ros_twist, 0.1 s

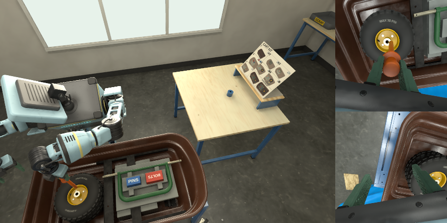R 421 -290 321, 0 1 -100, -43 91 1, 80. L 514 -28 353, 0 0 -100, 44 90 0, 28. Base. Camera 939 371 1227, -62 16 -77, 25 97 0

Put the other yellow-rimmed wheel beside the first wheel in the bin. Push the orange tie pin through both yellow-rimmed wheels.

right_twist: {linear: {x: -0.002, y: -0.008, z: 0.007}, angular: {x: 0.00, y: 0.00, z: 0.00}}
right_gripper: {position: 0.080}
left_twist: {linear: {x: 0.023, y: -0.047, z: -0.122}, angular: {x: 0.00, y: 0.00, z: 0.00}}
left_gripper: {position: 0.000}
cmd_vel: {linear: {x: 0.000, y: 0.000}, angular: {z: 0.00}}
